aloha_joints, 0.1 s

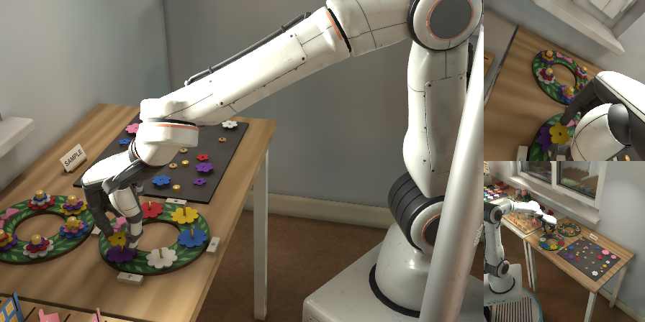R joints -54 2 116 -52 47 56, 443 399 58, 1 0 -100, 98 20 1, 21, tips 21 36 177, 22 94 178, 9 62 99, -14 58 88, -30 56 80. Torso joints 271. Base. Camera -297 754 683, 64 -57 -52, -67 -74 -2
[-0.941, 0.032, 2.019, -0.899, 0.813, 0.975, 0.15, 0.021, 0.036, 0.177, 0.022, 0.094, 0.178, 0.009, 0.062, 0.099, -0.014, 0.058, 0.088, -0.030, 0.056, 0.080, 0.271, 0.000, 0.000, 0.000]

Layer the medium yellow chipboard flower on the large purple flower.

[-0.940, 0.038, 2.028, -0.906, 0.798, 0.993, 0.05, 0.022, 0.040, 0.176, 0.022, 0.090, 0.177, 0.009, 0.062, 0.099, -0.014, 0.058, 0.088, -0.030, 0.056, 0.079, 0.271, 0.000, 0.000, 0.000]
